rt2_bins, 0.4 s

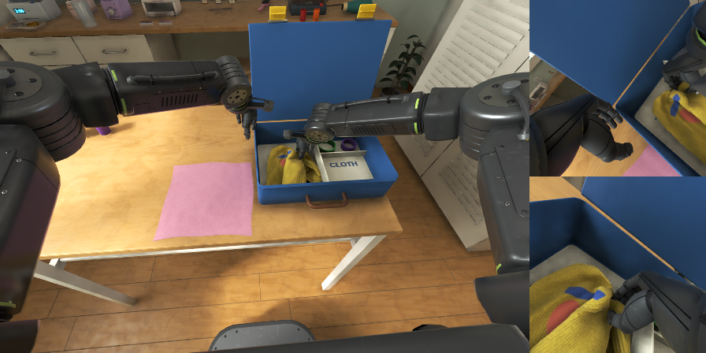R 611 -157 27, -13 9 -99, 98 -11 -14, 14, tips 13 30 102, 18 55 104, 3 58 104, -10 58 102, -24 59 92. L 616 -2 132, -10 3 -99, -96 25 10, 33, tips 13 -16 104, 18 -62 105, 3 -62 105, -11 -63 102, -23 -64 92. Base. Camera 130 -6 540, 62 -5 -79, -8 -100 0

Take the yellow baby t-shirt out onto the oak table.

0 125 128 129 128 128 128 255 128 129 129 127 126 127 127 125 127 128 123 128 129 123 128 128 128 128 128 128 128 151 128 128 128 128 128 128 128 128 128 128 128 128 128 128 128 128 128 128
